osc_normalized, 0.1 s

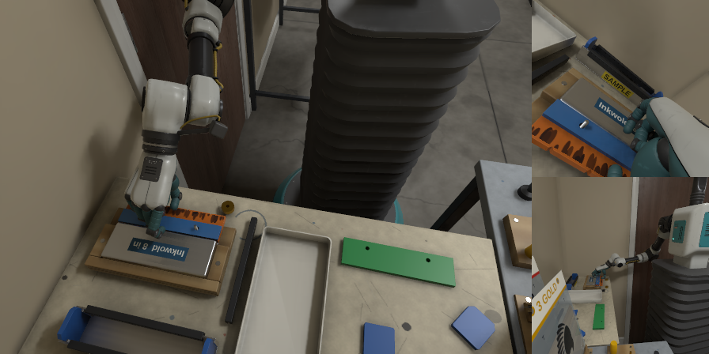R 426 -453 40, 20 -3 -98, 97 -14 20, 26, tips 16 18 107, 16 76 108, 6 44 74, -10 40 66, -21 39 59. Base. Camera 709 -241 610, -57 -5 -82, -6 100 -2

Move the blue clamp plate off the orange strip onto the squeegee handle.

[0.002, -0.001, -0.018, 0.000, 0.000, 0.000, 0.45, 0.000, 0.000, 0.000, 0.000, 0.000, 0.000, 0.000, 0.000, 0.000, 0.000, 0.000, 0.000, 0.000, 0.000, 0.000, 0.000, 0.000, 0.000]
